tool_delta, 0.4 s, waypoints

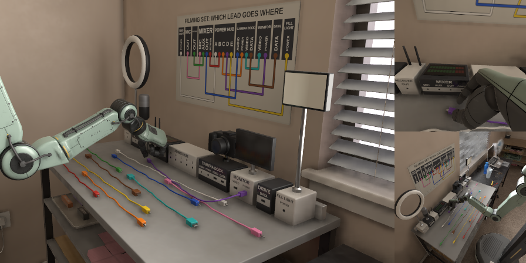R -170 376 1286, -20 85 48, 94 3 33, 5, tips 19 39 148, 21 74 150, 8 53 89, -14 48 79. Base. Camera 1217, 1 22 98, 100 -3 0

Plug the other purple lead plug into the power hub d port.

R492500523499500500501t499500500i500500500m500500500r500500500
